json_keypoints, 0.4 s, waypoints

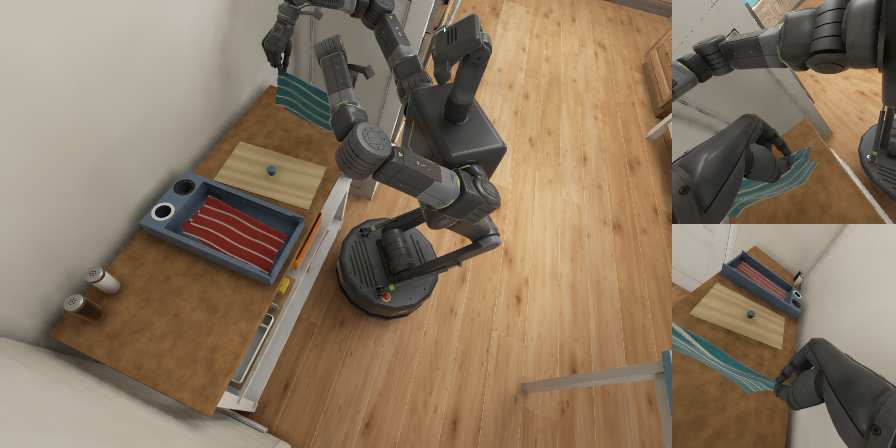R 460 -397 194, -3 2 -100, 71 71 -1, 0, tips 15 36 124, 17 49 124, 6 45 63, -10 43 56, -22 41 51. L 277 -234 194, -1 0 -100, 61 79 -1, 0, tips 14 -41 123, 17 -55 124, 6 -45 63, -10 -43 56, -22 -42 51. Base. Camera 544 596 834, -18 -50 -85, -97 21 9
{"right": {"points": [463.1, -399.0, 314.3, 452.8, -403.8, 194.4, 466.9, -389.6, 194.3], "thumb": [14.9, 36.2, 123.8], "index": [17.0, 49.4, 124.5], "middle": [6.2, 45.0, 63.2], "ring": [-10.1, 43.1, 56.3], "little": [-22.0, 41.4, 51.2]}, "left": {"points": [278.7, -233.7, 314.4, 283.4, -225.7, 194.3, 271.1, -241.4, 194.4], "thumb": [14.4, -41.3, 123.2], "index": [17.4, -54.9, 124.0], "middle": [6.3, -45.2, 63.2], "ring": [-10.2, -42.8, 56.3], "little": [-22.0, -41.6, 50.8]}, "base": [0.0, 0.0, 0.000]}

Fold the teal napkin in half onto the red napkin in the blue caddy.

{"right": {"points": [451.5, -415.4, 316.3, 440.8, -419.3, 196.4, 455.8, -406.0, 196.3], "thumb": [15.9, 50.2, 119.0], "index": [18.9, 37.9, 119.6], "middle": [6.2, 44.3, 63.0], "ring": [-9.9, 42.6, 56.9], "little": [-21.7, 41.4, 51.2]}, "left": {"points": [277.9, -237.9, 318.4, 283.0, -230.0, 198.3, 269.8, -245.0, 198.4], "thumb": [16.9, -52.4, 119.1], "index": [18.5, -46.1, 120.9], "middle": [6.3, -45.3, 63.1], "ring": [-10.4, -43.0, 56.1], "little": [-21.7, -41.6, 50.7]}, "base": [0.1, 0.3, 0.000]}
